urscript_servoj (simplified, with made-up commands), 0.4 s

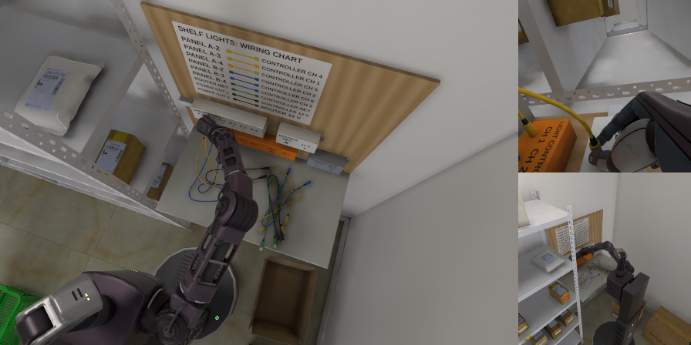R joints 113 15 -141 70 35 18 42, 669 13 1070, 62 15 -77, 1 98 21, 1, tips 12 29 104, 13 47 106, 5 38 53, -8 36 47, -18 35 43. Torso joints 694. Base. Camera 250 -314 1977, 31 10 -94, 31 -95 1
servoj([1.9726, 0.2591, -2.4566, 1.2219, 0.6097, 0.3165, 0.7316])
rq_move(252)
set_thumb([0.012, 0.029, 0.104])
set_index([0.013, 0.047, 0.106])
set_middle([0.005, 0.038, 0.053])
set_ring([-0.008, 0.036, 0.047])
set_little([-0.018, 0.035, 0.043])
set_torso([0.694])
set_base([0.000, 0.000, 0.0000])

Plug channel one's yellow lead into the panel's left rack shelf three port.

servoj([1.8932, 0.2384, -2.4275, 1.0301, 0.4673, 0.5085, 0.7844])
rq_move(254)
set_thumb([0.013, 0.053, 0.094])
set_index([0.018, 0.024, 0.095])
set_ring([-0.008, 0.037, 0.046])
set_base([0.000, 0.000, 0.0001])
